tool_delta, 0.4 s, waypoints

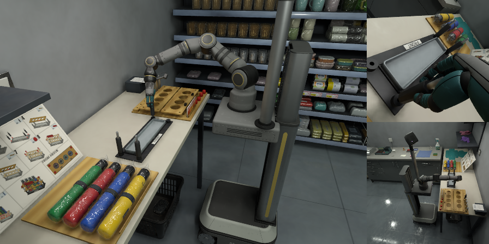R -177 574 1163, 0 100 -2, -13 -2 -99, 15, tips 13 25 104, 19 54 105, 3 52 105. Base. Camera 1524, -1 51 86, 100 2 0

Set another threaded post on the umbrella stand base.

R500500508498501500485t502518494i499486495m500495498 B500500500
